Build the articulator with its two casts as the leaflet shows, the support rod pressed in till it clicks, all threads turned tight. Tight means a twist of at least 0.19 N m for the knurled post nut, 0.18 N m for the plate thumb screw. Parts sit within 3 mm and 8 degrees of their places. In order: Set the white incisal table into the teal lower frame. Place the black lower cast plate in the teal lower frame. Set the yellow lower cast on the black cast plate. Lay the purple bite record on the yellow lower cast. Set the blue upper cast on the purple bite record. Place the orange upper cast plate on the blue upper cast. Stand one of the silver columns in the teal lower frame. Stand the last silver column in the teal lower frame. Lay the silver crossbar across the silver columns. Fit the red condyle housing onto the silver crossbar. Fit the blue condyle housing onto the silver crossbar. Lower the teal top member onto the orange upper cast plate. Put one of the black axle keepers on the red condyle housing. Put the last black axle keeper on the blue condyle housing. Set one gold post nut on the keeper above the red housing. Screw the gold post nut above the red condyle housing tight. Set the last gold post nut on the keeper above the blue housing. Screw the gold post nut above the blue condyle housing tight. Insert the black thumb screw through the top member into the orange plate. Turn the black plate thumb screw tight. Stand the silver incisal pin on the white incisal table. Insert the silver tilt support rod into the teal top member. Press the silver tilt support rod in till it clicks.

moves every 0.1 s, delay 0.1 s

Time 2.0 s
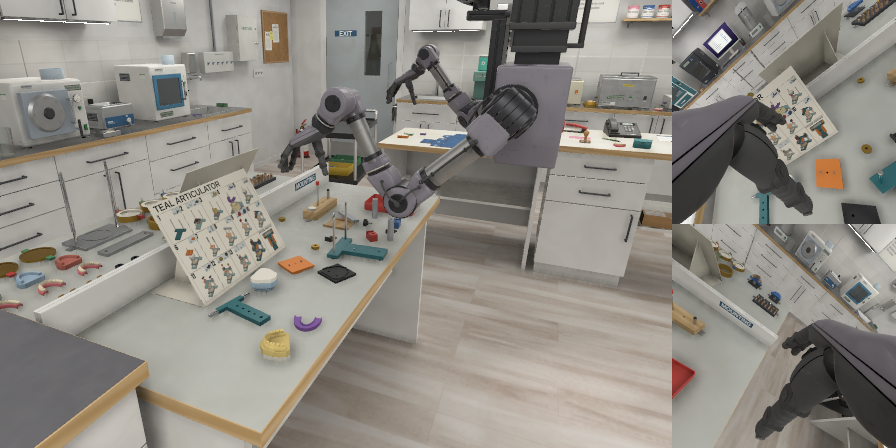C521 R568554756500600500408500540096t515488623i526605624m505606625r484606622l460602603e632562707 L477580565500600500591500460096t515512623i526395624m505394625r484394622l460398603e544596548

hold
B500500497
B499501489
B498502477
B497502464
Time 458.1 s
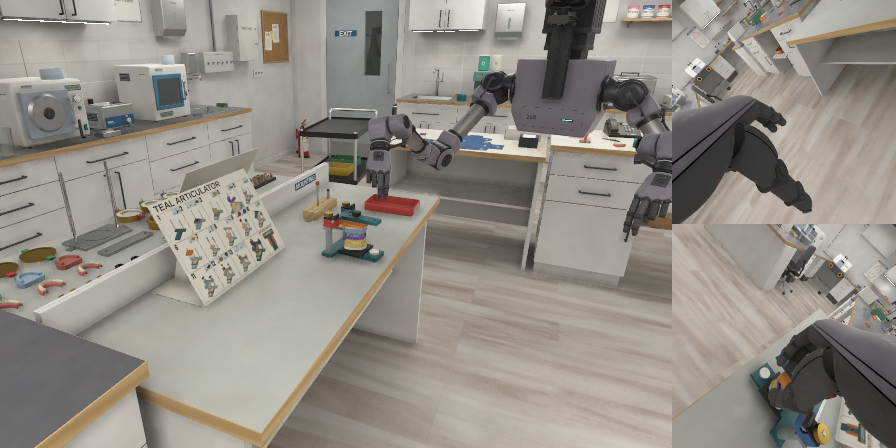C521 R536609603500600498491498400032t515523624i523570625m505570626r489540566l473537560e594594673 L696605525500600500575500566096t515510624i526397625m505396625r489460566l473463559e771599583

R488491517500508500500
R477492533500515500500
R469498546500522500500
R461500558500528500500
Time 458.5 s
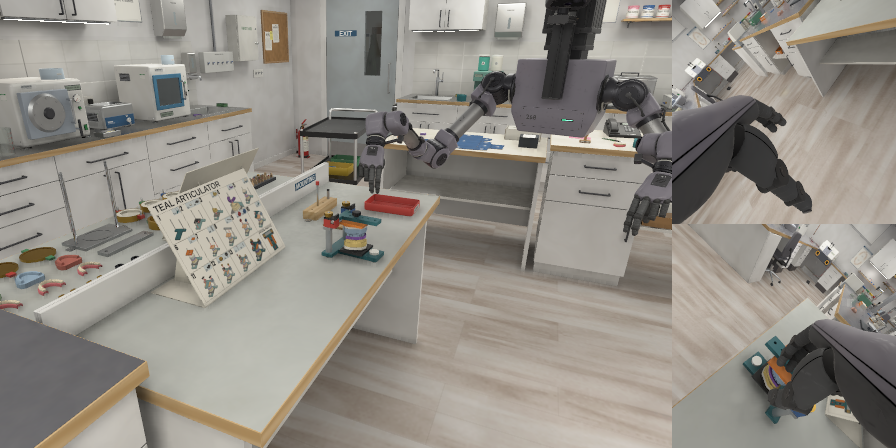C521 R527607615500600498470498404033t515522625i523570625m505571626r489540566l473537560e590594685 L696605525500600500576500566096t515510624i526397625m505396625r489460566l473463559e771599583

R455500566500532500500
R451500571500534500500
R452500570500533500500
R452500571500534501500
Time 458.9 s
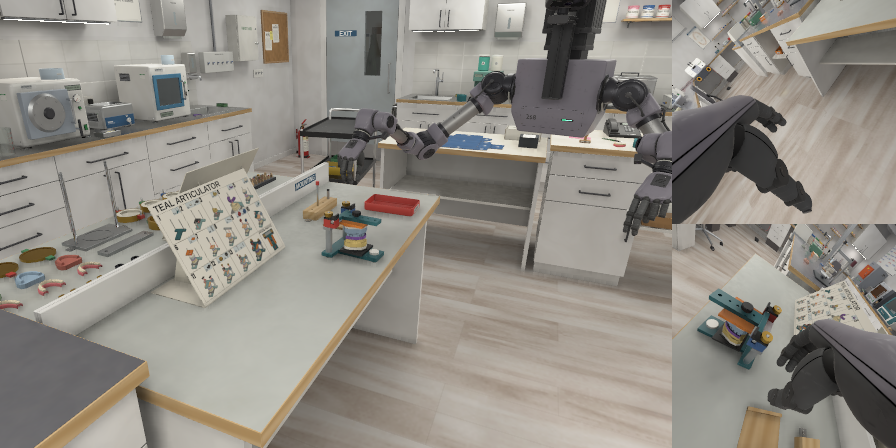C521 R508607643500600498430499428033t515522625i523570625m505571626r489540566l473537560e584589708 L696605525499600500576500566096t515510624i526397625m505396625r489460566l473463559e771599583

R451500572500535501500
R451500571500534501500
R453502568501533500500
R461510557501528500500
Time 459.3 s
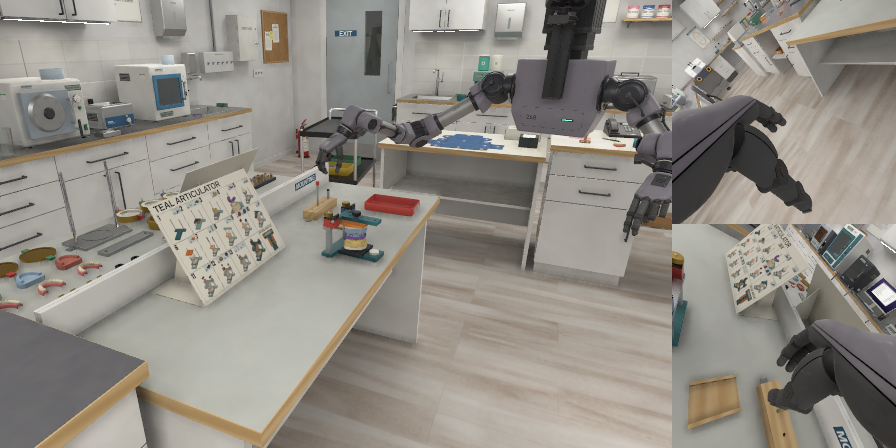C521 R485607676499600499403499475033t515522625i523570625m505571626r489540566l473537560e580581720 L696605525499600500575500566096t515510624i526397625m505396625r489460566l473463559e771599583

R471519543501521501500
R484525524501512501500
R494526508
R499518500
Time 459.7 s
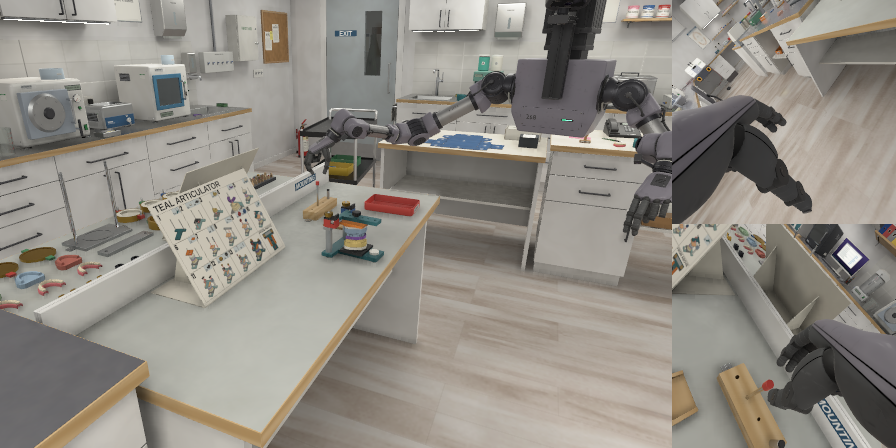C521 R479617685498600500401498489033t515522625i523570625m505571626r489540566l473537560e580581717 L696605525500600500575500566096t515510624i526397625m505396625r489460566l473463559e771599583

R501508499
hold
R500500499500500500500
hold
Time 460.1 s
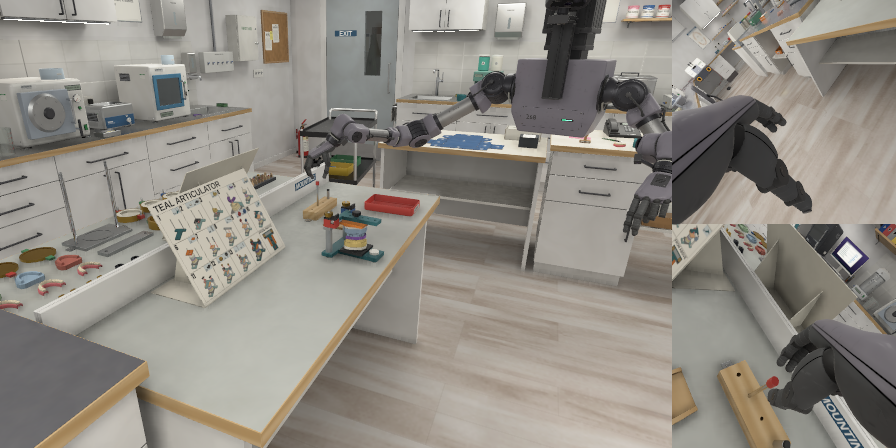C521 R479617685498600500401498489033t515522625i523570625m505571626r489540566l473537560e580582717 L696605525500600500575500566096t515510624i526397625m505396625r489460566l473463559e771599583

R500502500
R500507500
R500514500
R500515499
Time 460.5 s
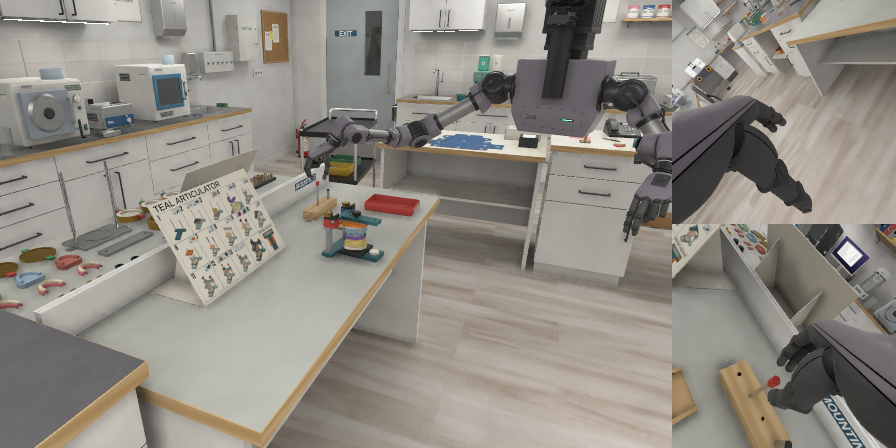C521 R479621685498600500401498489033t515522625i523570625m505571626r489540566l473537560e580583716 L696605525500600500575500566096t515510624i526397625m505396625r489460566l473463559e771599583

R500513499
hold
hold
R499500501
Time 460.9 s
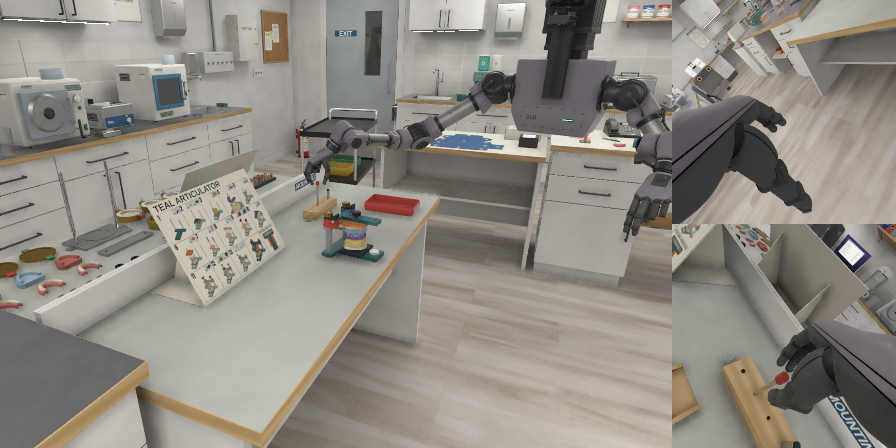C521 R479623684498600500401498489033t515522625i523570625m505571626r489540566l473537560e581584715 L696605525500600500575500566096t515510624i526397625m505396625r489460566l473463559e771599583

hold
R500500500
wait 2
Rt500505500i500498501m500496500
Rt500507500i500497501m500494500
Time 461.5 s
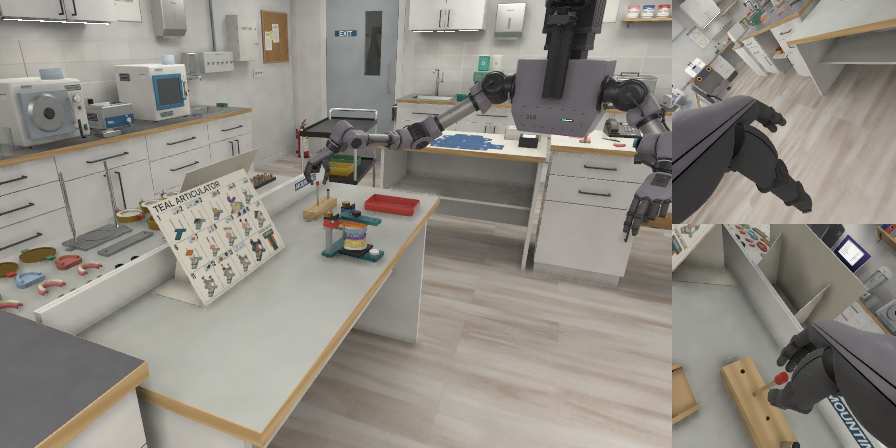C521 R479624684498600500401498489032t515523625i523570625m505571626r489540566l473537560e581584715 L696605525500600500575500566096t515510624i526397625m505396625r489460566l473463559e771599583

Ri500496500
Rt500506500i499494500m500494500
Rt500505500i499494500m500494500
Rt500506500i499495500m500494500
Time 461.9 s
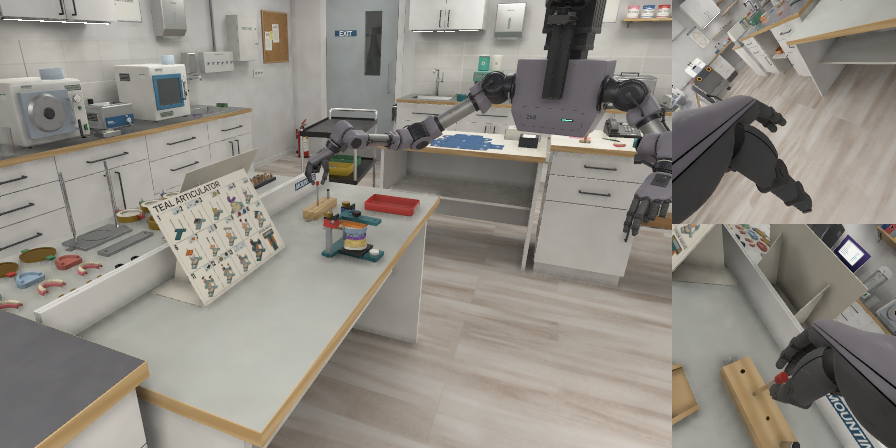C521 R479624684498600500401498489017t515531625i522564626m505563626r489540566l473537560e581584715 L696605525500600500575500566096t515510624i526397625m505396625r489460566l473463559e771599583

Rt500506500i499494500m500494500
Rt500506500i499494500m500494500
Rt500501499i499494499m500499499
Ri499493499
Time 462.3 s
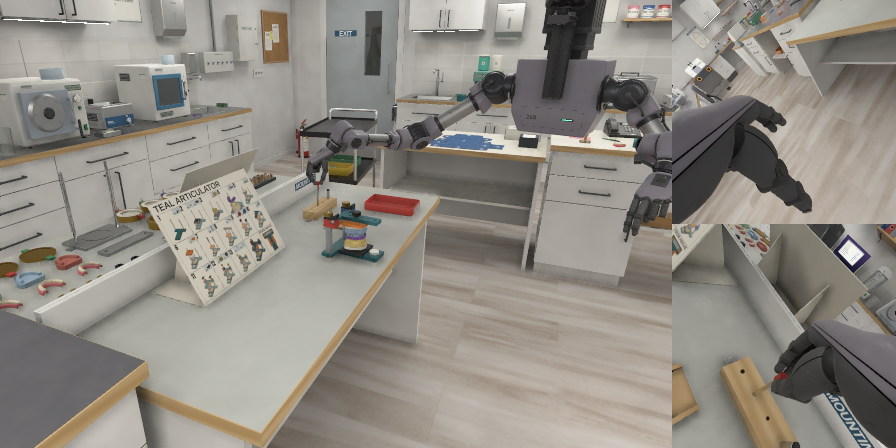C521 R479623684498600500401498489008t515535625i521558626m505559626r489540566l473537560e581584715 L696605525500600500575500566096t515510624i526397625m505396625r489460566l473463559e771599583

Rt500505499i500498500m500497499
Rt501511497i500498499m500494498r500500499l500500499
Rt501515496i500497498m500493498r500500497l500500497
Ri500495498
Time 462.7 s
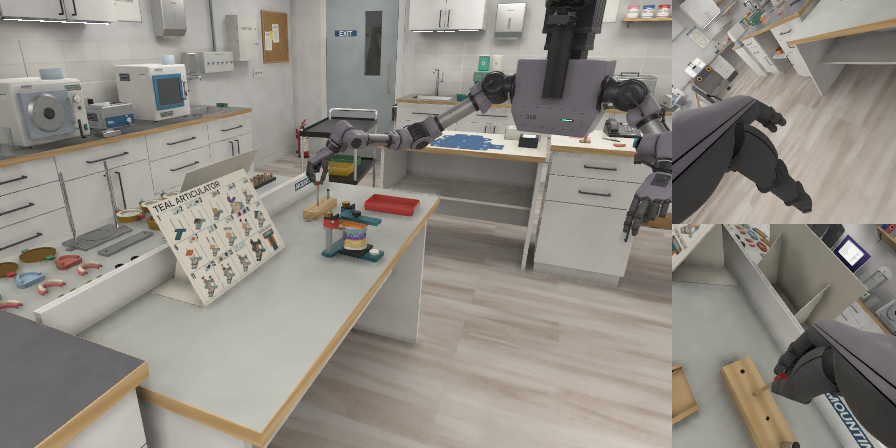C521 R479624684498600500401498489007t515536625i521557625m505558626r489540565l473537558e581584715 L696605525500600500575500566096t515510624i526397625m505396625r489460566l473463559e771599583

Rr500500497
Rm500493497r500500497l500500498
Rl500500498
Rm500492497r500500497l500500498
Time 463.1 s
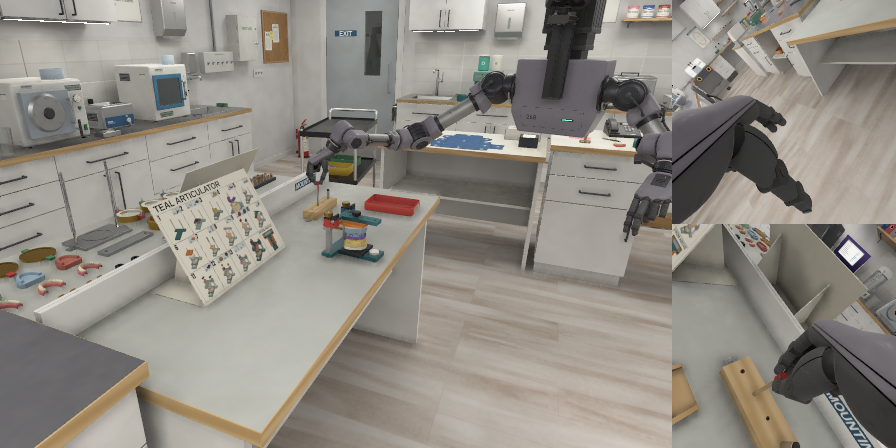C521 R479624684498600500401498489006t515536625i521557626m505558626r489540561l473537555e581584715 L696605525500600500575500566096t515510624i526397625m505396625r489460566l473463559e771599583

Rr500501497l500500498
R500496500t502513496l500501498
R500489500i500494498r500501497l500501498
R500482500t502514496m500492496r500501498l500501498
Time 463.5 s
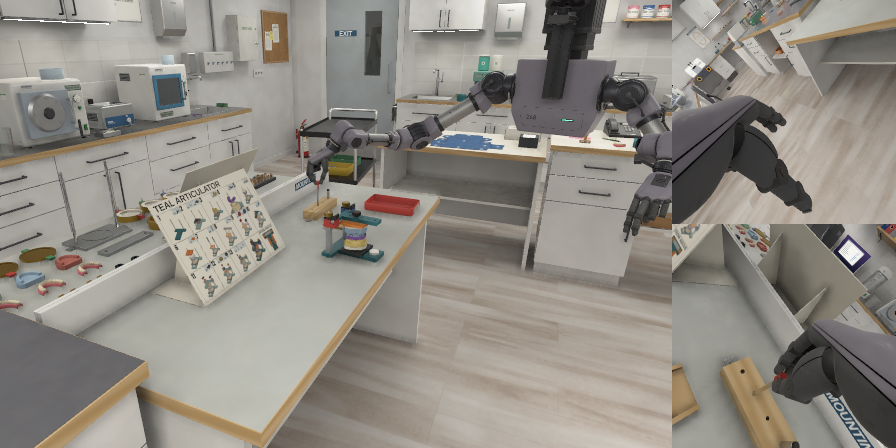C521 R479622684498600500401498489006t515536625i521556626m505558626r488541558l473538553e581583715 L696605525500600500575500566096t515510624i526397625m505396625r489460566l473463559e771599583

R500479500
R500479500r500501499l500501499
R500478500r500501499l500501499
R499473500
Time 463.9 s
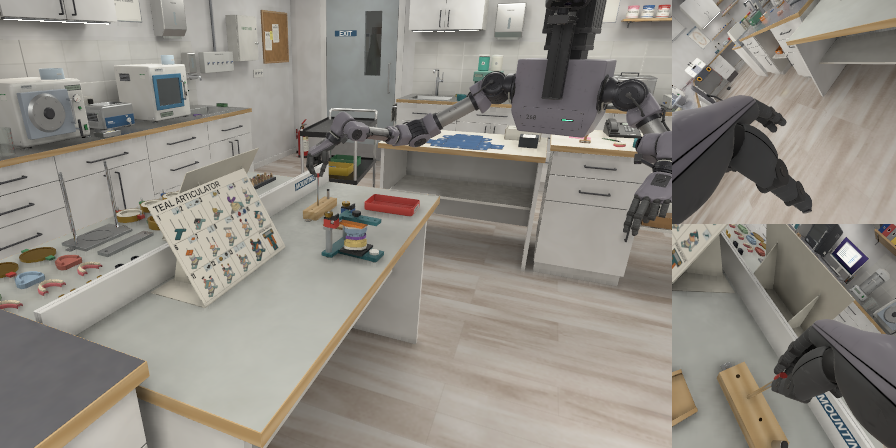C521 R479613685498600500401498489006t515536625i521556625m505558626r488542556l472539551e579581717 L696605525500600500575500566096t515510624i526397625m505396625r489460566l473463559e771599583

R500466500t501515495m500491496l500501499
R500459500
R500452499i499493498
R505450490500498499500
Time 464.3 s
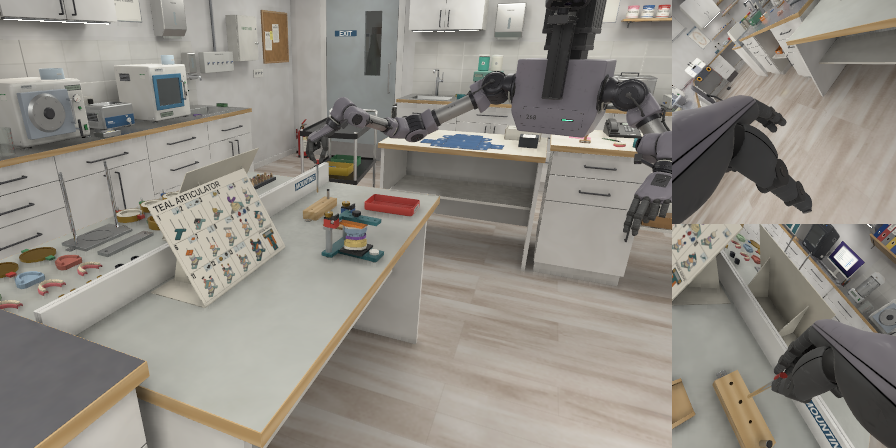C521 R479597684498600500401498489006t515536625i521556626m505558626r488543556l472540551e576575718 L696605525500600500575500566096t515510624i526397625m505396625r489460566l473463559e771599583

R514450475500494500500
R526462454500490500500
R537481434500486500500
R546495417500482499500
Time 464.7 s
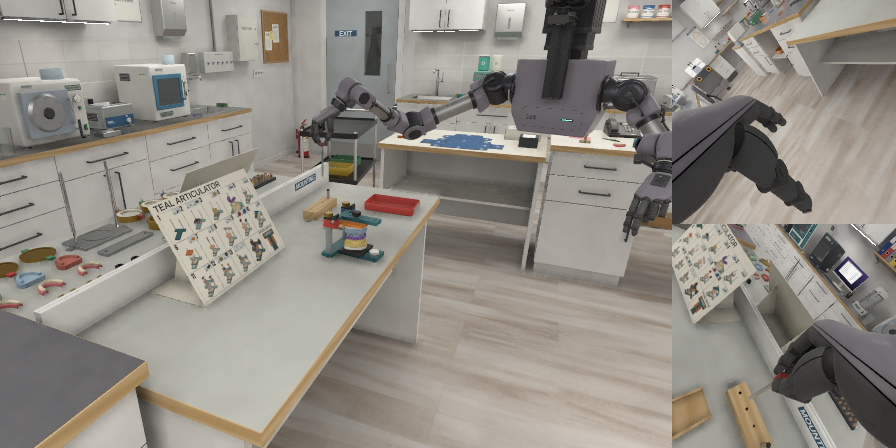C521 R491581663497600499404497473006t515536625i521556626m505558626r488543556l472540551e574575709 L696605525500600500575500566096t515510624i526397625m505396625r489460566l473463559e771599583

R552501406500479499500
R554500401500478499500
R553500403500479500500
R551500408500480500500
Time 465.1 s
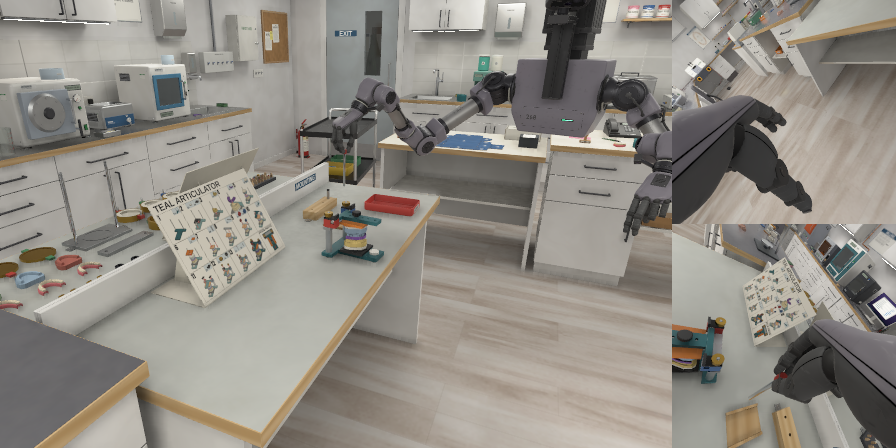C521 R511581628498600499414498449006t515536625i521556626m505558626r488543556l472540551e583584678 L696605525500600500575500566096t515510624i526397625m505396625r489460566l473463559e771599583

R547501417500481499500
R541501426500483499500
R535500437500486500500
R530501446500488500500
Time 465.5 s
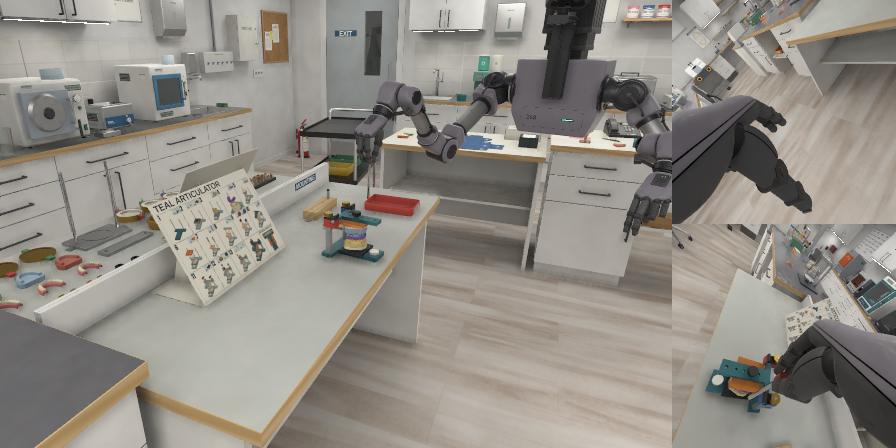C521 R529581597498600499429498430006t515536625i521556626m505558626r488543556l472540551e596583653 L696605525500600500575500566096t515510624i526397625m505396625r489460566l473463559e771599583

R524503456499490500500
R516507470499493500500
R509514484
R503514495500499500500
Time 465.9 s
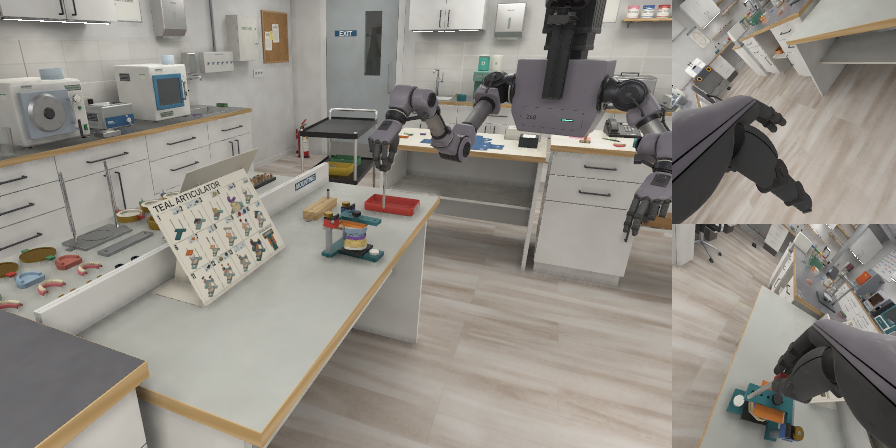C521 R537585583498600499437498422006t515536625i521556626m505558626r488543556l472540551e603581645 L696605525500600500575500566096t515510624i526397625m505396625r489460566l473463559e771599583

hold
hold
hold
R500500500
R498501500
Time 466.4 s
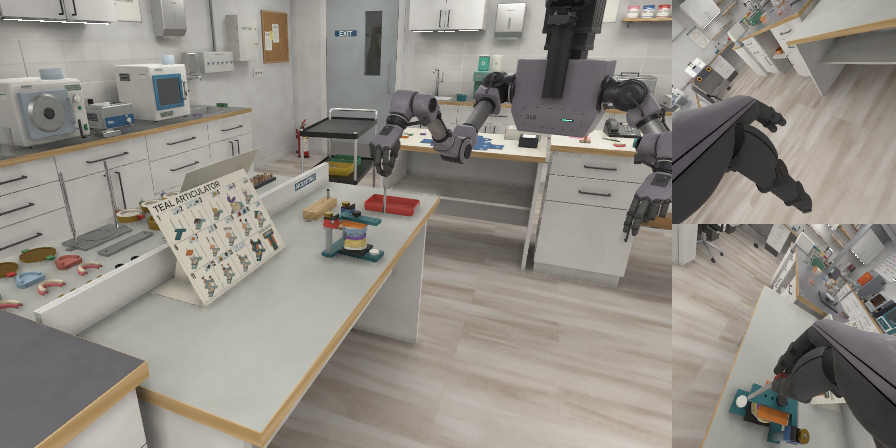C521 R537586583498600499437498422006t515536625i521556626m505558626r488543556l472540551e603582645 L696605525500600500575500566096t515510624i526397625m505396625r489460566l473463559e771599583

R490504497m500490495
R482507495
R482509495
R487510497
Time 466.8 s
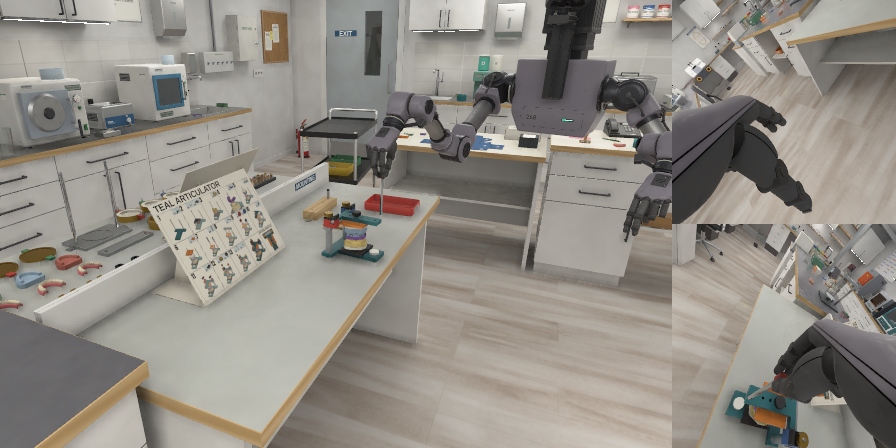C521 R532588581499600499437498422006t515536625i521556626m505557626r488543556l472540551e600580646 L696605525500600500575500566096t515510624i526397625m505396625r489460566l473463559e771599583

R493507499
hold
hold
hold
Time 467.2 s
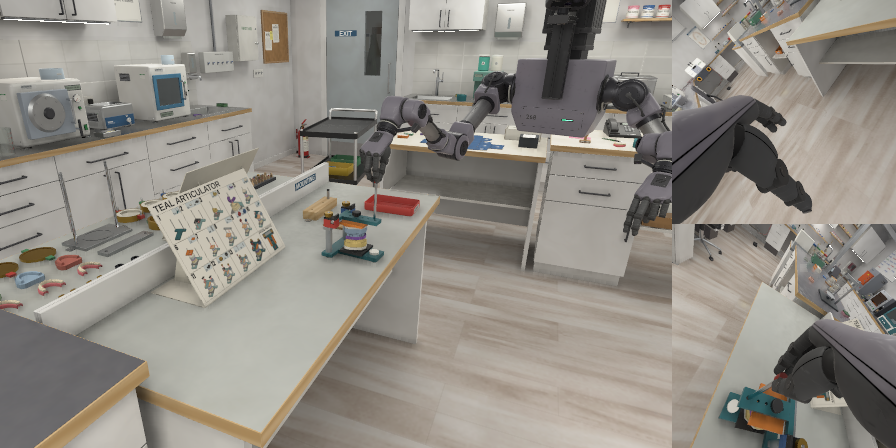C521 R529590581499600499437498422006t515536625i521556626m505557626r488543556l472540551e600579646 L696605525500600500575500566096t515510624i526397625m505396625r489460566l473463559e771599583

R501500499
R502500498
hold
R500501500
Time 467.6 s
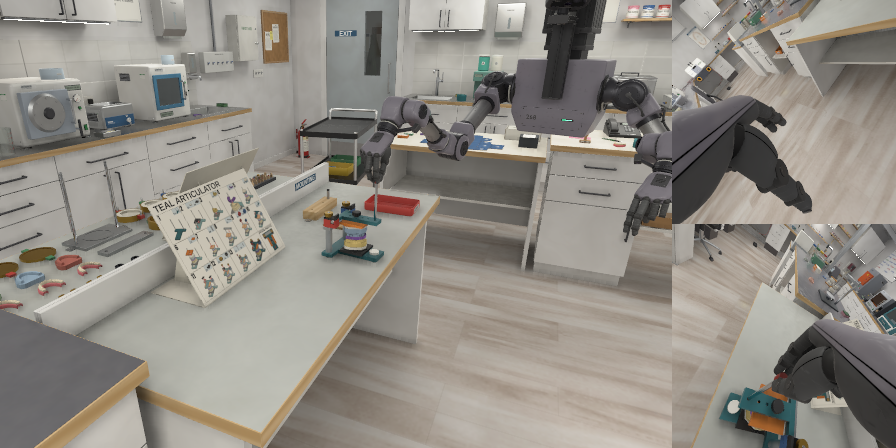C521 R530590580498600499437498422006t515536625i521556626m505557626r488543556l472540551e600579646 L696605525500600500575500566096t515510624i526397625m505396625r489460566l473463559e771599583

R500502500
R500503500
R500503500
R500503500
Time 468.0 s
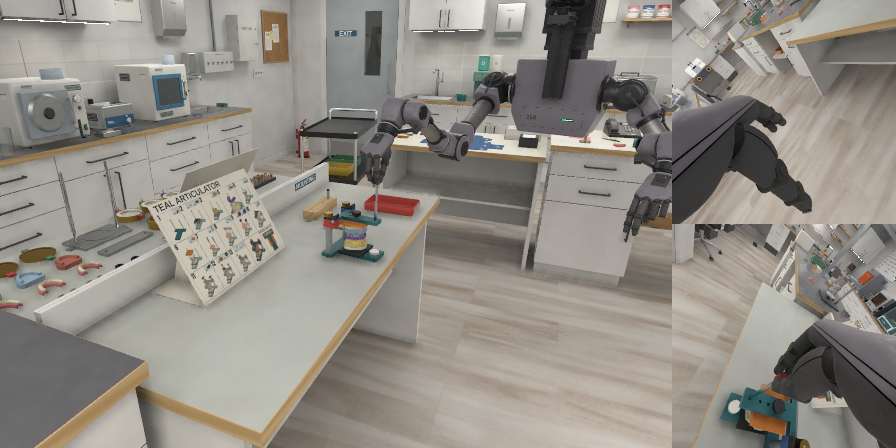C521 R530592580498600499437498422006t515536625i521556626m505557626r488543556l472540551e600580646 L696605525500600500575500566096t515510624i526397625m505396625r489460566l473463559e771599583

R500503500
R500503500
hold
hold
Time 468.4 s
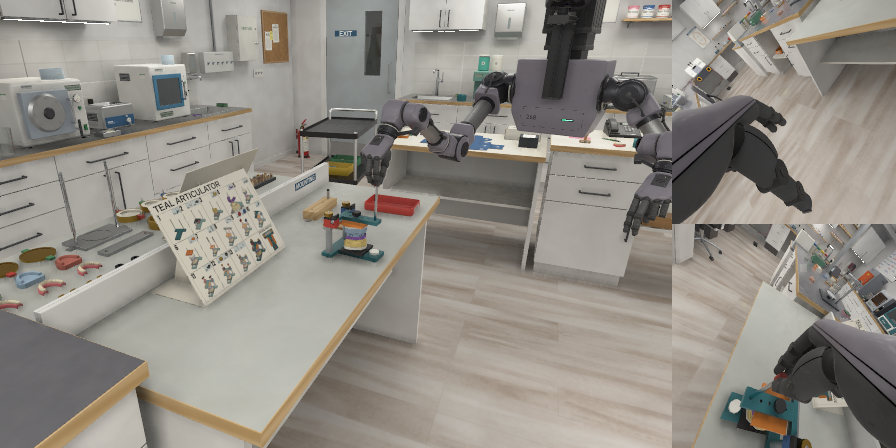C521 R530593581498600499437498422006t515536625i521556626m505557626r488543556l472540551e601581646 L696605525500600500575500566096t515510624i526397625m505396625r489460566l473463559e771599583

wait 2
R499507501499500499500
R498515502
R498524502499500499500
R499529501
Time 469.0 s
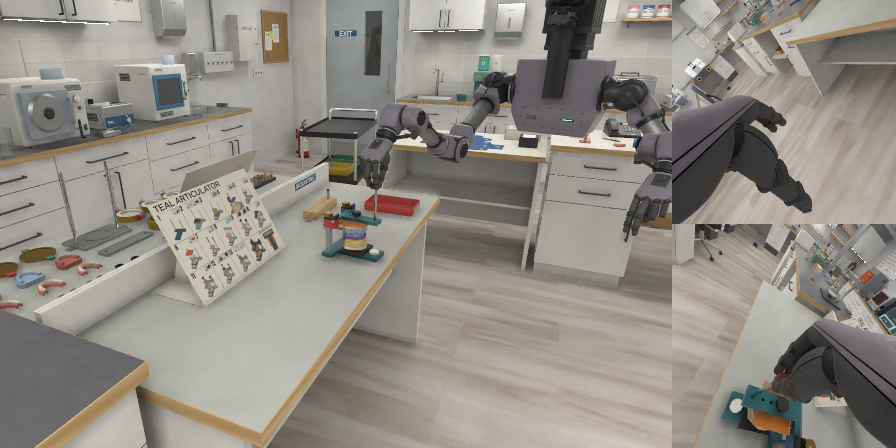C521 R529598581500600498437498422006t515536625i521556626m505557626r488543556l472540551e601583648 L696605525500600500575500566096t515510624i526397625m505396625r489460566l473463559e771599583

R500532500
R500532500
R500528500
R500524500
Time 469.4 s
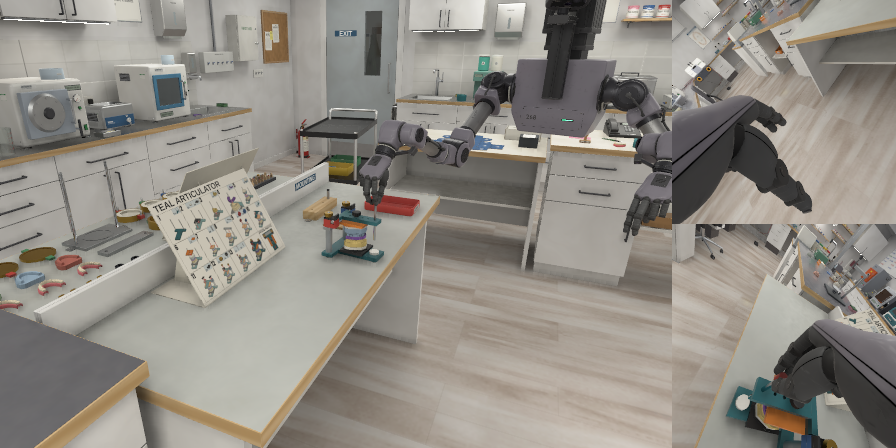C521 R529612581500600497437498422006t515536625i521556626m505557626r488543556l472540551e603587651 L696605525500600500575500566096t515510624i526397625m505396625r489460566l473463559e771599583

R500514500
hold
R500500500
hold
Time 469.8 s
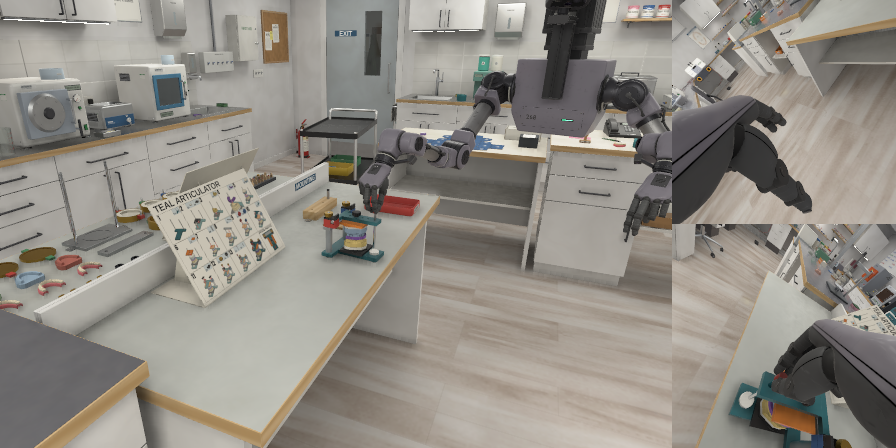C521 R529615581500600497437498422006t515536625i521556626m505557626r488543556l472540551e603589651 L696605525500600500575500566096t515510624i526397625m505396625r489460566l473463559e771599583

Rt501514495m500489494
R499503499501500499500
R499506499
R500507499501500499500
R500508500
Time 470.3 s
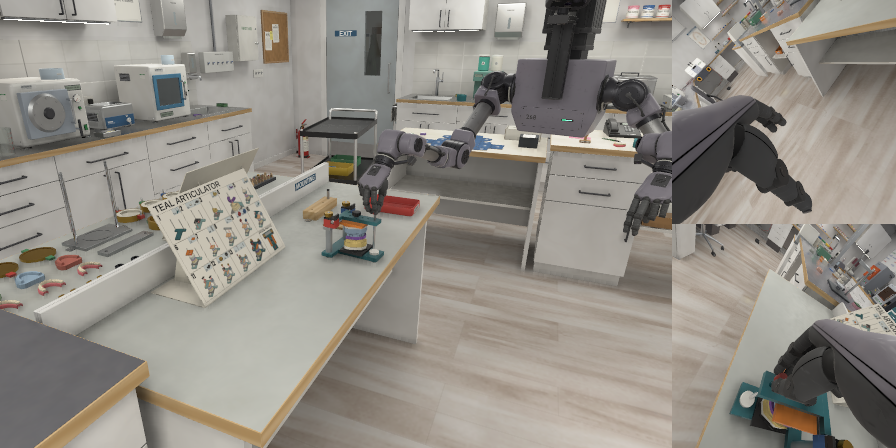C521 R529616581501600498437499422006t515535625i521556626m505557625r488543556l472540551e603588651 L696605525500600500575500566096t515510624i526397625m505396625r489460566l473463559e771599583

hold
R500501500
hold
hold
Rt500507498i500497499m500495498
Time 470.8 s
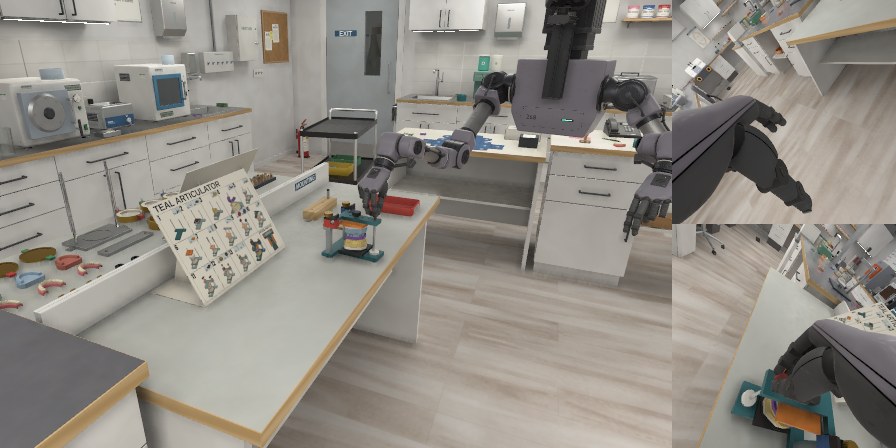C521 R529618581501600499437500422006t515535625i521556626m505557625r488543556l472540551e603588651 L696605525500600500575500566096t515510624i526397625m505396625r489460566l473463559e771599583

Rt500501500i500499500m500499500
Rt500499500i500501500m500501500
hold
Rt500500499i500502500m500501500
R500499500t500499500m500501500
R499487501t500496500i501506500m500505500
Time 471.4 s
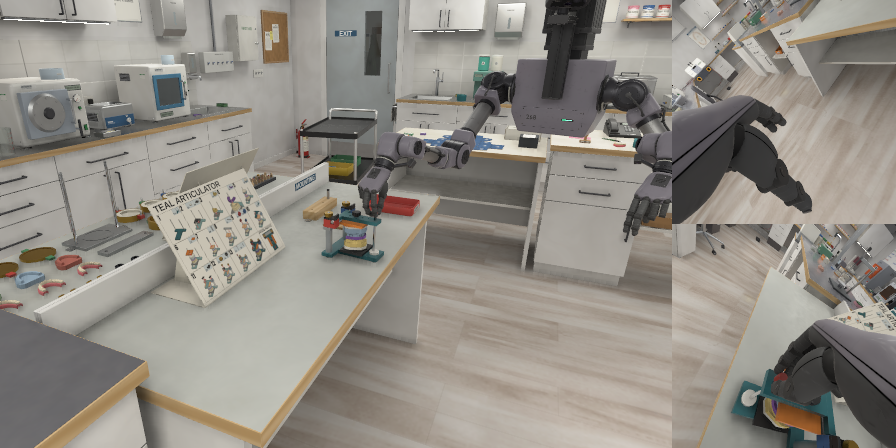C521 R529618581501600499437500422011t515533625i521558626m505559625r488543556l472540551e603588651 L696605525500600500575500566096t515510624i526397625m505396625r489460566l473463559e771599583

R498476507500503500500t500492500i501509500m500510500r500498505l500499504
R491479527500512500500t500491500i501511500m500512500r500497506l501497505
R484492551500521500500t500494499m500507500r500498508l501498506
R479501571501528500500m500502500r500499506l500499505
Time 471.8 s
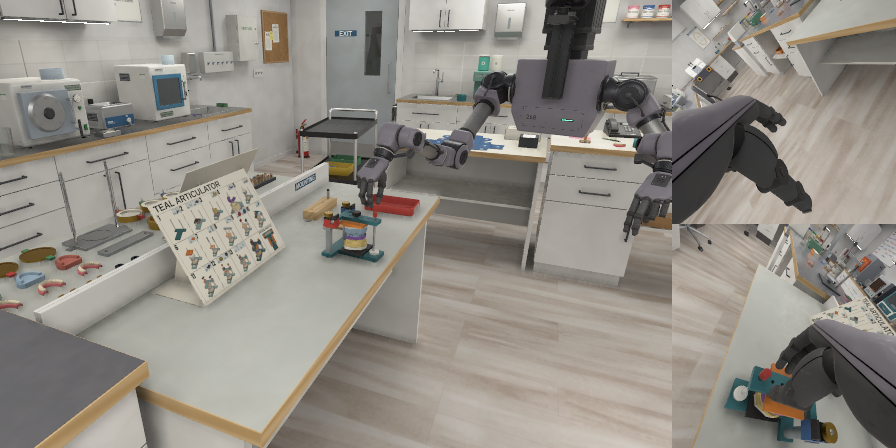C521 R526611591501600498426499433029t515524625i522568626m505570625r489540562l473538555e602591656 L696605525500600500576500566096t515510624i526397625m505396625r489460566l473463559e771599583

R475503581501533500500l500500504
R474505585501535500500r500500502
R473505587501536500500
R473505587501536500500
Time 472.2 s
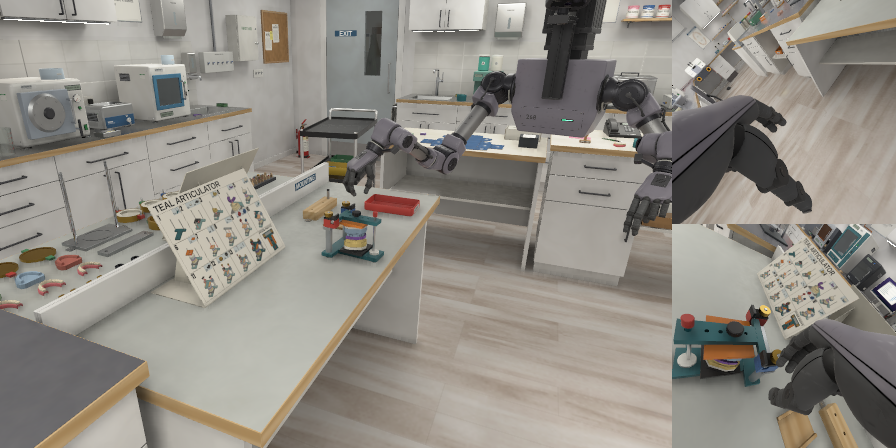C521 R515613626500600499403500476030t515524624i522570626m505569625r489540566l473538559e597599678 L696605525500600500576500566096t515510624i526397625m505396625r489460566l473463559e771599583

R473505586501536501500
R473505586501536501500
R473504586501536500500
R473504586501536500500
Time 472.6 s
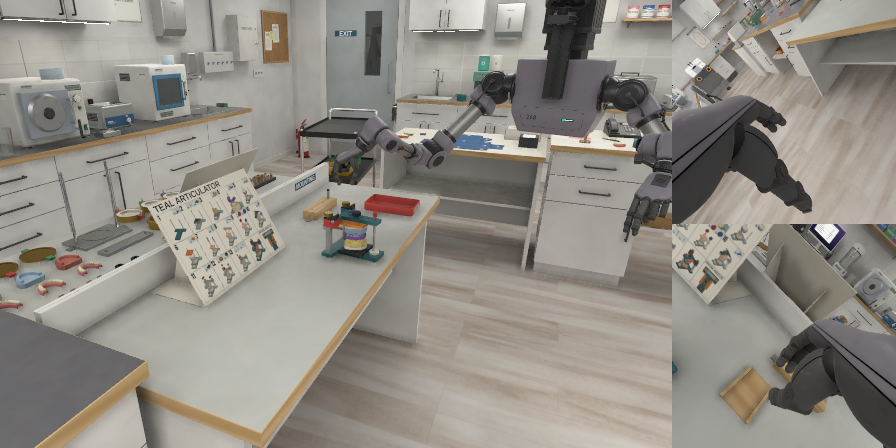C521 R503615662499600500404499528030t515524624i522570626m505569625r489540566l473538559e590596700 L696605525499600500576500566096t515510624i526397625m505396625r489460566l473463559e771599583

R474504584501535500500
R474507584501535500500
R475510579501533501500
R481524563501526501500
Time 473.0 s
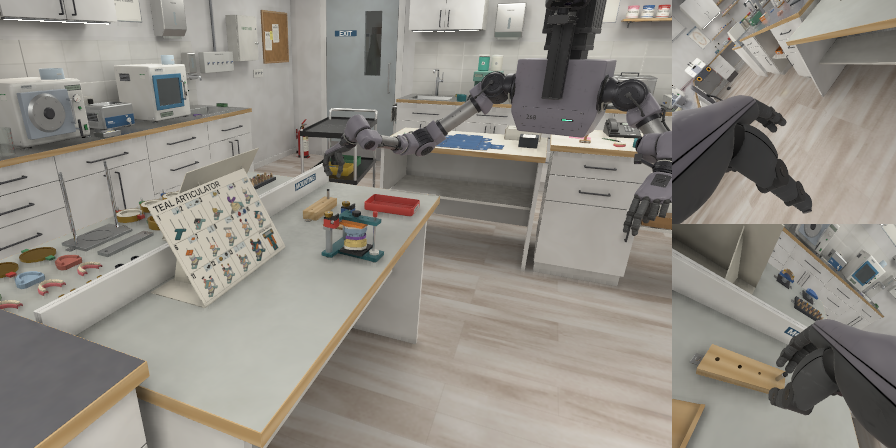C521 R492618697499600501430499571030t515524624i522570626m505569625r489540566l473538559e583587714 L696605525499600500576501566096t515510624i526397625m505396625r489460566l473463559e771599583

R488537539501516500500
R495539518501508500500
R498531505
R500519499
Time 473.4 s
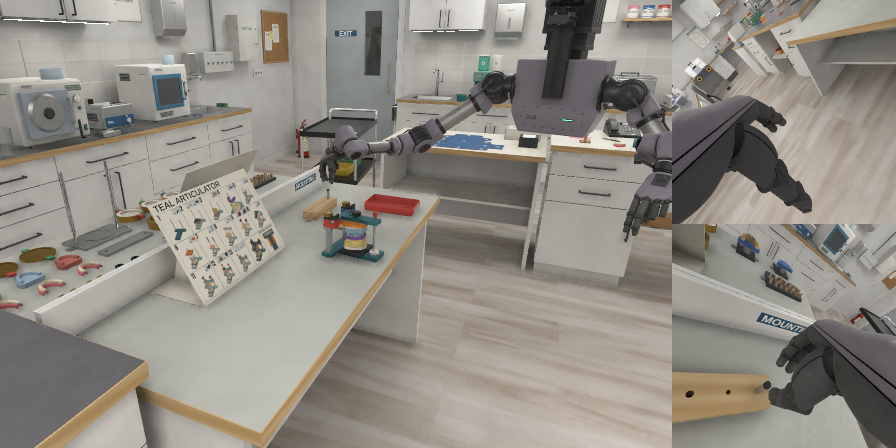C521 R488633708499600502441498581030t515524624i522570626m505569625r489540566l473538559e583588711 L696605525500600500575500566096t515510624i526397625m505396625r489460566l473463559e771599583

hold
hold
hold
hold
hold
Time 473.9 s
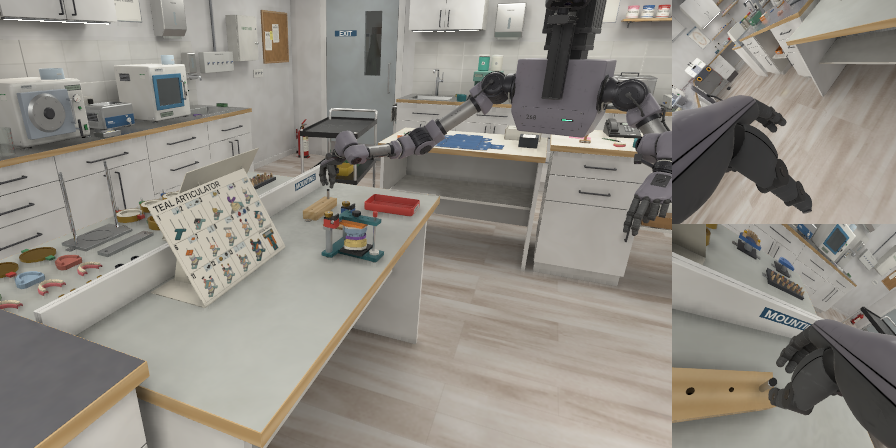C521 R488633708499600502441498581030t515524624i522570626m505569625r489540566l473538559e583588710 L696605525500600500575500566096t515510624i526397625m505396625r489460566l473463559e771599583

hold
R500500499
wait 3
R499508501
R499515501
